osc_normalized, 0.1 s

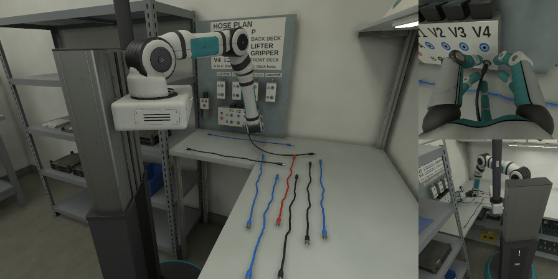R 494 575 105, 18 95 -27, 45 -32 -83, 48, tips 0 -30 146, 28 -9 146, 18 24 146, -29 22 144, -24 -6 142. Base. Camera 224 -713 530, 1 93 -37, 100 -2 -2

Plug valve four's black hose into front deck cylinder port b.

[0.006, -0.002, 0.007, 0.000, 0.000, 0.000, 0.41, 0.000, 0.000, 0.000, 0.000, 0.000, 0.000, 0.000, 0.000, 0.000, 0.022, -0.002, 0.002, 0.000, 0.000, 0.000, 0.000, 0.000, 0.000]
